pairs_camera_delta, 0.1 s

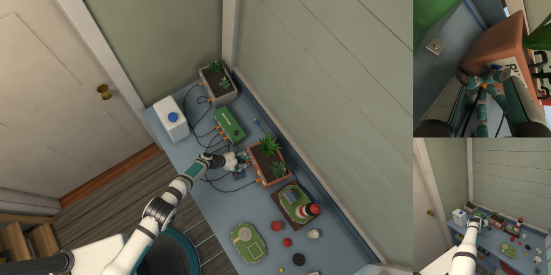R 207 123 1460, 86 3 51, 24 86 -45, 8, tips 0 -11 145, 17 -5 142, 5 12 146, -8 9 144, -10 -3 144. Base. Camera 1474, -4 -32 -95

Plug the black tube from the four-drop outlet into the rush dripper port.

position x=+7 y=+2 z=+3 rotation rx=-3.9 ry=+1.3 rz=+0.3 grip=+1 thumb thumb_x=+0 thumb_y=+19 thumb_z=-13 index index_x=-19 index_y=+6 index_z=-12 middle middle_x=-15 middle_y=-25 middle_z=-21 ring ring_x=+15 ring_y=-19 ring_z=-17 little little_x=+24 little_y=+8 little_z=-18 | base forward=+0 left=+0 turn_left=+0.0
